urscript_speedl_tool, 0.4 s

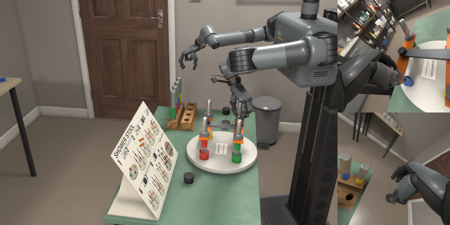R 95 682 1870, 0 100 1, -93 0 38, 49, tips 17 14 124, 26 79 124, 6 80 125, -13 41 67. L 301 747 1411, -1 100 0, -57 0 82, 27, tips 19 -27 123, 26 -70 125, 6 -71 124, -13 -40 64. Base. Camera 916, -1 46 89, 100 3 0

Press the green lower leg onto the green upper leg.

speedl(in_tool([0.000, 0.000, 0.000, 0.00, 0.00, 0.00]), a=5) # right
rq_move(125) # right
set_thumb([0.000, 0.000, 0.000]) # right
set_index([0.000, 0.000, 0.000]) # right
set_middle([0.000, 0.000, 0.000]) # right
set_ring([0.000, 0.000, 0.000]) # right
speedl(in_tool([-0.002, 0.000, -0.006, 0.00, -0.01, 0.31]), a=5) # left
rq_move(240) # left
set_thumb([-0.001, 0.003, 0.002]) # left
set_index([0.000, 0.000, 0.001]) # left
set_middle([0.000, -0.001, 0.002]) # left
set_ring([0.000, 0.000, -0.007]) # left
set_base([0.000, 0.000, 0.000])
